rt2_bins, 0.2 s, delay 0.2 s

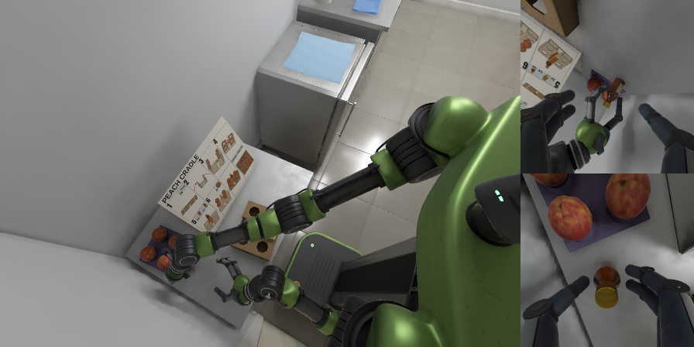R 600 307 59, 14 -3 -99, -21 -98 0, 50, tips 0 -33 145, 12 33 147, -12 33 147. L 460 270 105, 87 0 -50, -25 87 -43, 89, tips 0 54 145, 12 -53 146, -12 -53 147. Base. Camera 275 226 1036, 23 -37 -90, -89 -46 -4

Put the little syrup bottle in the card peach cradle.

0 128 128 128 128 128 128 221 128 132 126 128 126 127 128 126 127 128 128 128 128 128 128 74 128 128 128 128 128 128 128 128 128 128 128 128
